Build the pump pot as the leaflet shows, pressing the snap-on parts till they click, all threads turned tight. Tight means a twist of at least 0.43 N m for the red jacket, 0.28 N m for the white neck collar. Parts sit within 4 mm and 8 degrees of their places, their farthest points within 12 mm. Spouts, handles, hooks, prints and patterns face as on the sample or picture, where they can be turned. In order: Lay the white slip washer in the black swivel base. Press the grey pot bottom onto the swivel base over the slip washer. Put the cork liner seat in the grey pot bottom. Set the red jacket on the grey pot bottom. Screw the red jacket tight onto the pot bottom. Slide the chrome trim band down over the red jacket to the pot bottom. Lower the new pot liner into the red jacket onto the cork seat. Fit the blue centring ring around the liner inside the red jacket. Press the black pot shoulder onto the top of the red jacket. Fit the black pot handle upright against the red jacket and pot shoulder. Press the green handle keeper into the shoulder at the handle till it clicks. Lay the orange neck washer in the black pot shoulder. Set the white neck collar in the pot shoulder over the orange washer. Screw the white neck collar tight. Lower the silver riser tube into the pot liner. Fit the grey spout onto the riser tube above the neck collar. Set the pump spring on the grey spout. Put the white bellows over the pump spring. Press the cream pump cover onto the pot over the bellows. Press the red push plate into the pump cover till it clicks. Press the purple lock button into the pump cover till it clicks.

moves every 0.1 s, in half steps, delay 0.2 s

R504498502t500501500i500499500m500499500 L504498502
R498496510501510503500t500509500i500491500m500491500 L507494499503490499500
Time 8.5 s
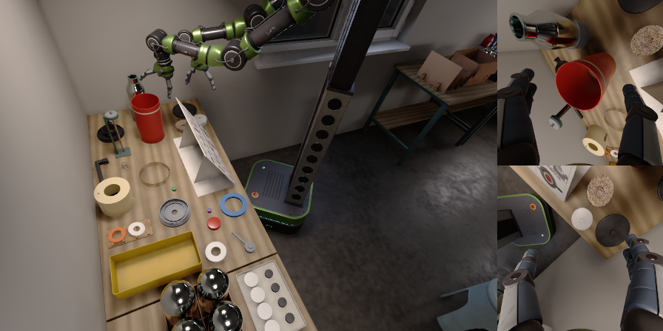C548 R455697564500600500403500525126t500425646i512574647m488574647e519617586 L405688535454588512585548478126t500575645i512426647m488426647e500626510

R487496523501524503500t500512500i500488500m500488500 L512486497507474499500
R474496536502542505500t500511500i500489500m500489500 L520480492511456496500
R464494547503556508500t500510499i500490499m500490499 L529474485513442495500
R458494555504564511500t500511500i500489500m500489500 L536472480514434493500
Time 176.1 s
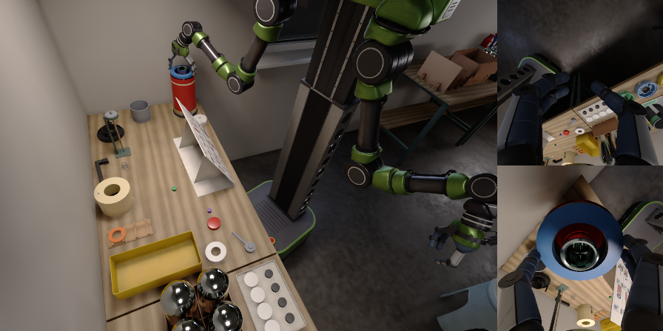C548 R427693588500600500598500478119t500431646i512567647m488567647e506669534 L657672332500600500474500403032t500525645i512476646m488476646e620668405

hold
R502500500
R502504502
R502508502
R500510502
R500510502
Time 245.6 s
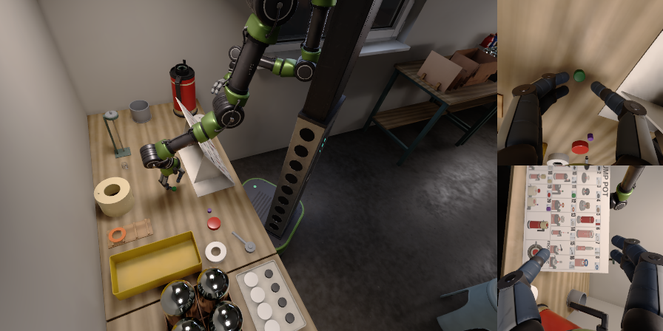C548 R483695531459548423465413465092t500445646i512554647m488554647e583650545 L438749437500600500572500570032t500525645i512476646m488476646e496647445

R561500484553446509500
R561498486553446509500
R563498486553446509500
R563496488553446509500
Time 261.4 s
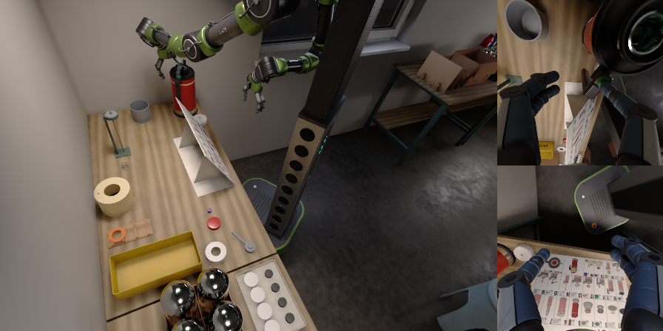C548 R523695527500600500564500423092t500445646i512554647m488554647e601644567 L417685563502600502589497545061t500539645i512461646m488462647e464616499

hold
L499508494
L494488487
L494468487
L496450487
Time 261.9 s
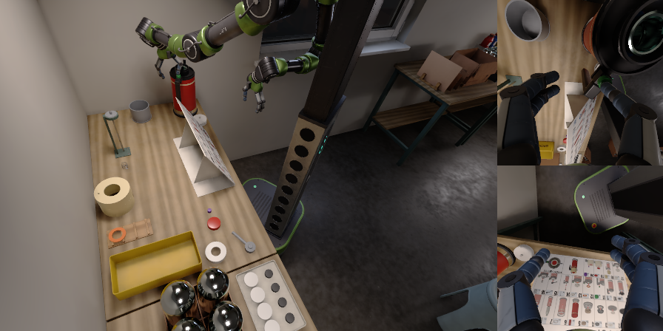C548 R523695527500600500564500423092t500445646i512554647m488554647e601644567 L416685562502600502589497545062t500541646i512461646m488462647e464616499

L500454490t500498499
L503470492t500496499
Lt500496499
hold
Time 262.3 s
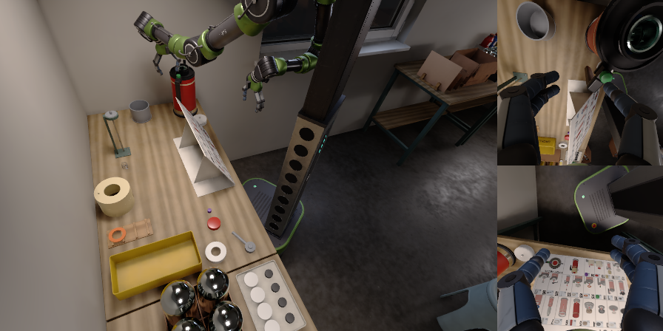C548 R522695528500600500564500423092t500445646i512554647m488554647e601644568 L415680561500600500589500545066t500545647i512461646m488462647e466619497

hold
Lt500499500
hold
L499498494500502500500t500504500i500495500m500495500
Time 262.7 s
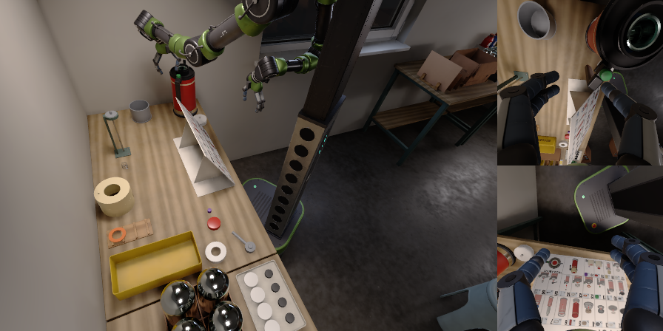C548 R522695528500600500564500423092t500445646i512554647m488554647e601644568 L415678561500600500589500546062t500541646i512461646m488462647e466619497

L482502475500506502500t500507500i500493500m500492500
L459506453499510504500m500493500
L435514428499516508500
L421522412498520510500i500498500
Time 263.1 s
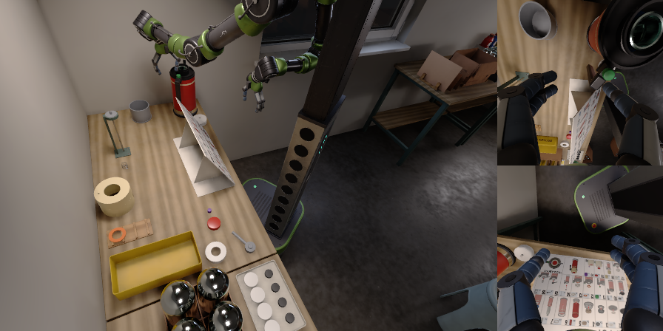C548 R523695528500600500564500423092t500445646i512554647m488554647e601644568 L414679559499600500590501544071t500545646i512457647m488457647e466619497

L415526401500522512500
L414530394500524514500
L417528391498524514500
L419526389498526514500
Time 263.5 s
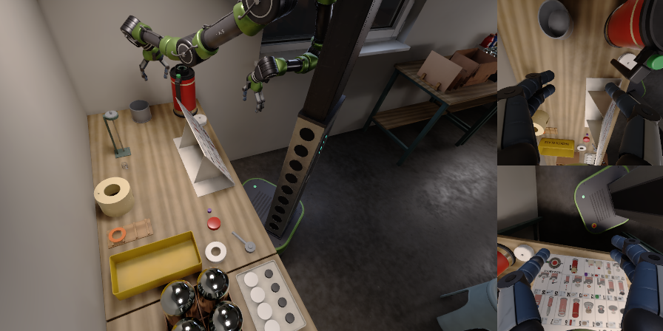C548 R522695528500600500564500423092t500445646i512554647m488554647e601644568 L400682545494600500594506534076t500547646i512454647m488454647e460617493

L422522386498526514500
L426520382498528514500
L431516379498528512500
L435512378498530512500
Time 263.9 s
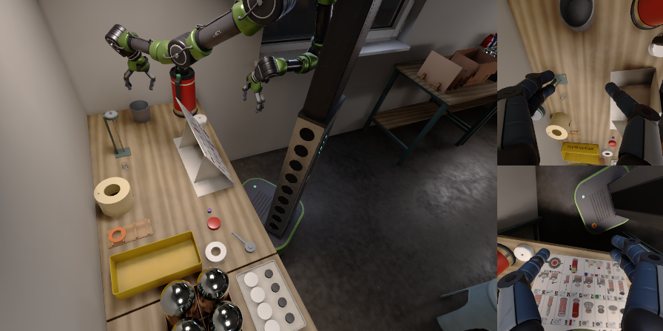C548 R522695528500600500564500423092t500445646i512554647m488554647e601644568 L387687527486599501597513520076t500547646i512454647m488454647e454615486

L440508374496530510500
L444504371496532510500
L451502368497532508500
L462504366497532506500
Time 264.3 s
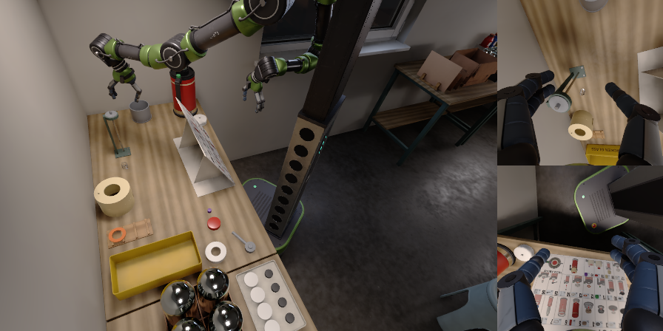C548 R522695528500600500564500423092t500445646i512554647m488554647e601644568 L375689507480598503598519503076t500547646i512454647m488454647e450614478

L474508364495532503500
L487514362496534501500
L499518362494534499500
L507520361494534497500
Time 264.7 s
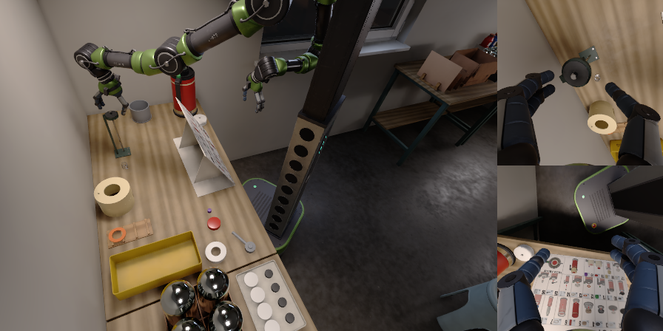C548 R522695528500600500564500423092t500445646i512554647m488554647e601644568 L368690485478598505596522485076t500547646i512454647m488454647e447613469

L517520363495534495500
L525520362493534493500
L531518363493536493500
L533514364493534493500
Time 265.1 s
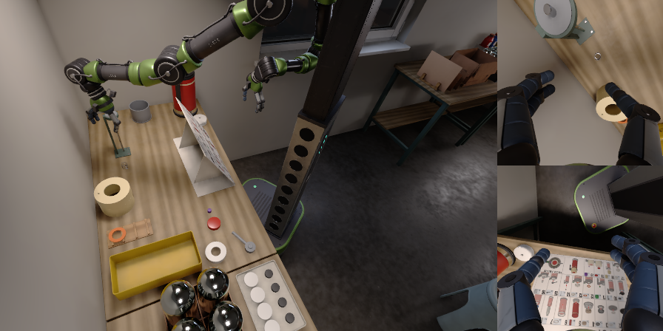C548 R522695528500600500564500423092t500445646i512554647m488554647e601644568 L369694465481598507592520468076t500547646i512454647m488454647e448616459

L537514364493534493500
L539510365493534493500
L540510367491534492500
L540508367491534492500
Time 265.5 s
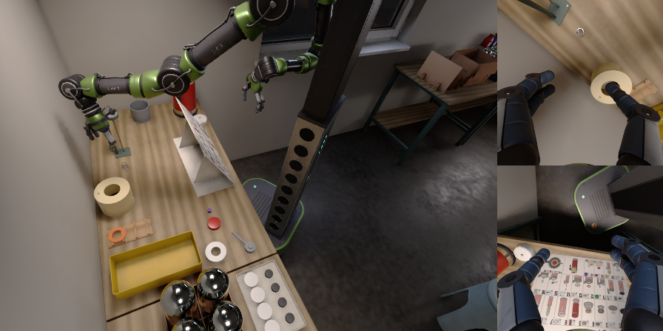C548 R522695528500600500564500423092t500445646i512554647m488554647e601644568 L374697439487599507584515447076t500547646i512454647m488454647e451620450

L542508367491534492500
L544508367493534495500
L546506368493534495500
L546506368493534495500
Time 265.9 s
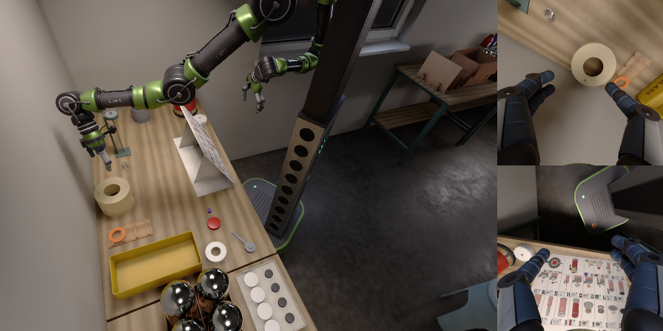C548 R522695528500600500564500423092t500445646i512554647m488554647e601644568 L381699417492600505572509432076t500547646i512454647m488454647e455624442

L547504366493534495500
L546502368493534495500
L543498375493532495500
L537496389493530495500
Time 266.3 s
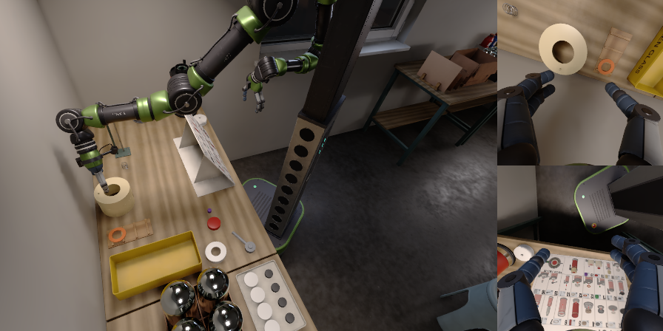C548 R522695528500600500564500423092t500445646i512554647m488554647e601644568 L388700395496600503558505419076t500547646i512454647m488454647e460627435

L530494408495524495500
L524494429496518497500
L515494456
hold
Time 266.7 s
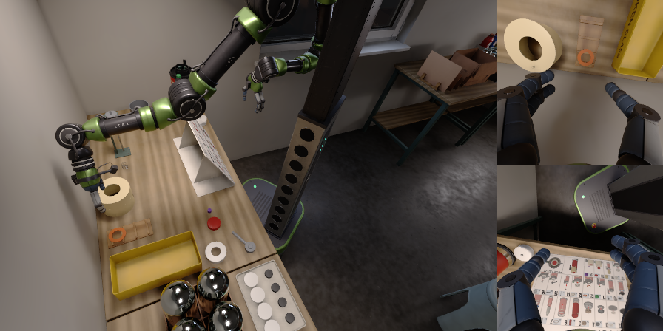C548 R522695528500600500564500423092t500445646i512554647m488554647e601644568 L393700377500600501544501410076t500547646i512454647m488454647e463627428

L503496494498502500500
hold
hold
L502498500500500500500
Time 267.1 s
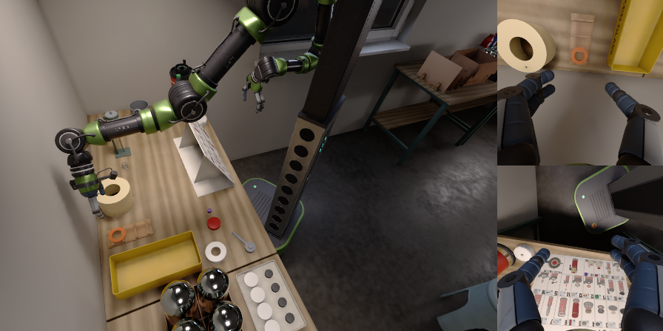C548 R522695528500600500564500423092t500445646i512554647m488554647e601644568 L395700373500600500541500409076t500547646i512454647m488454647e464627426

L504498501
R502502500 L504500501
R502510500e498510500 L504508501e500510500
R504522501e498524500 L504520501e498522500
R504536501e500538500 L502534500e498538500
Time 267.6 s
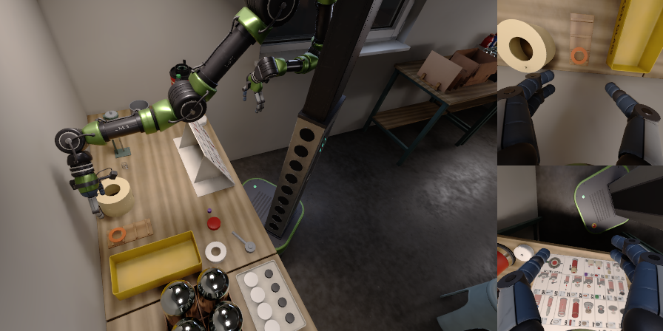C548 R522695528500600500564500423092t500445646i512554647m488554647e601644568 L394700373500600500541500409076t500547646i512454647m488454647e464627426

R504548501e500548500 L502546500e498546500
R502560500e500554500 L502558500e496550497
R502566500e500556500 L502564500e496552497
R502562500e500556500 L502562500e498554500
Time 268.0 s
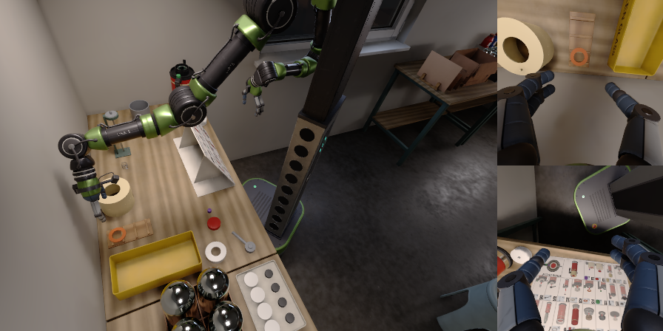C548 R522701528500600500564500423092t500445646i512554647m488554647e601649568 L394706373500600500541500409076t500547646i512454647m488454647e464632426

R502558500e500556500 L502556500e498554500
R502554500e500556500 L504552503e500554500
R502556500e500554500 L504552503e500554500
R502552500e500554500 L504550503e500554500
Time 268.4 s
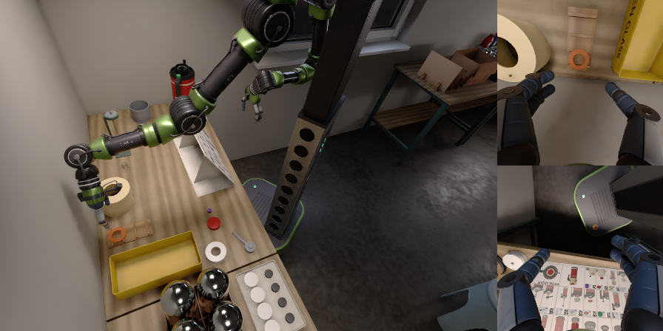C548 R522711528500600500564500423092t500445646i512554647m488554647e601658568 L394715373500600500541500409076t500547646i512454647m488454647e463641426

R502552500e500554500 L502552500e498552500
R502550500e500554500 L502550500e498552500
R504552501e500554500 L502550500e498552500
R504552501e500554500 L502550500e498552500
